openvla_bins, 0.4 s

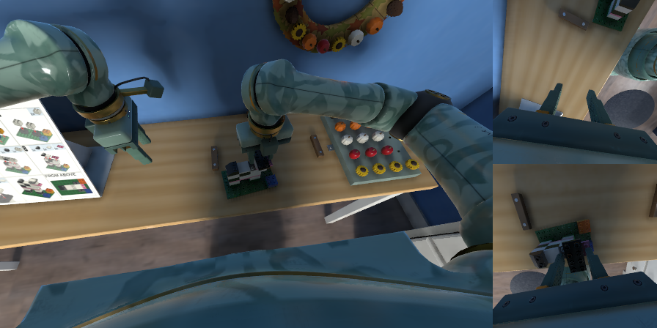R 38 -20 466, 0 48 88, 96 -23 13, 41. L -236 -34 412, 0 47 88, 29 84 -45, 47. Base. Camera 528, 0 -47 -88

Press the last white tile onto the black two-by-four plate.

128 126 124 128 128 128 106 128 128 128 128 128 128 109 128 128 128
